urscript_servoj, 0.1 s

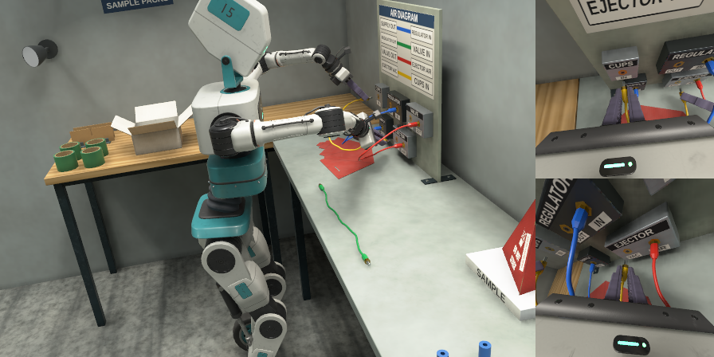R joints 93 0 -111 79 -138 28 -55, 585 214 83, 54 64 -54, 12 -70 -71, 13. L joints 135 74 -124 111 76 -67 -131, 552 412 209, 63 11 -77, 17 -98 0, 13. Torso joints 367. Base. Camera 264 -1702 795, -7 92 -39, 99 2 -12
servoj([1.6247, 0.0005, -1.9293, 1.3708, -2.4074, 0.4801, -0.9620]) # right
rq_move(228) # right
servoj([2.3611, 1.2879, -2.1673, 1.9307, 1.3179, -1.1658, -2.2935]) # left
rq_move(228) # left
set_torso([0.367])
set_base([0.000, 0.000, 0.0000])

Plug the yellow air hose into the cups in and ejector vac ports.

servoj([1.6284, -0.0064, -1.9370, 1.3495, -2.3883, 0.4638, -0.9753]) # right
rq_move(254) # right
rq_move(254) # left
set_base([0.000, 0.000, 0.0004])
